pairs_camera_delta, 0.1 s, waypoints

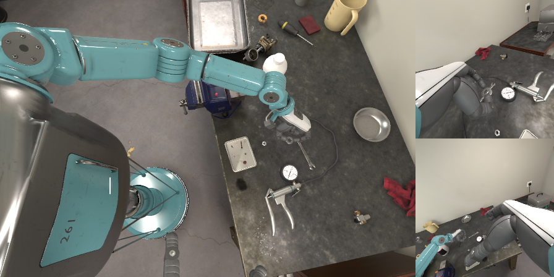R 9 151 291, 22 -58 78, 92 39 3, 96, tips 15 -12 123, 21 106 124, 4 106 125. L 268 7 768, -4 61 79, -99 -11 4, 10, tips 18 -29 107, 18 -63 108, 6 -45 63. Camera 939, 0 -26 -97

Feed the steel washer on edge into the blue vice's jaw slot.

R: position x=+0 y=-6 z=-24 rotation rx=+0.0 ry=+0.0 rz=+0.0 | L: position x=+0 y=-6 z=-24 rotation rx=+0.0 ry=+0.1 rz=-0.2 grip=-10 thumb thumb_x=-2 thumb_y=-4 thumb_z=-3 index index_x=+1 index_y=+7 index_z=-3 middle middle_x=+0 middle_y=+0 middle_z=+0
